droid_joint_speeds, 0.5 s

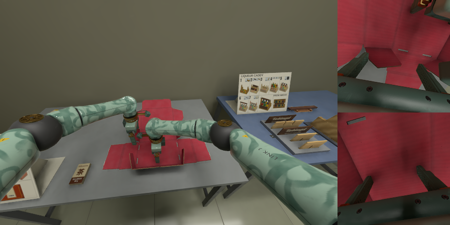R joints 77 -2 -102 57 102 -83 -3, 500 23 15, 0 1 -100, 100 0 0, 100. L joints 87 17 -102 58 117 -89 -22, 580 143 87, -3 1 -100, -100 0 3, 110. Torso joints 338. Base. Camera 148 -9 604, 76 -7 -65, -9 -100 0

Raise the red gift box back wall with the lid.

[0.00, 0.00, 0.00, 0.00, 0.00, 0.00, 0.00, 0.09, 0.09, 0.14, -0.02, 0.32, 0.34, -0.31, 0.27, 0.00, 0.000, 0.000, 0.000, 0.000]
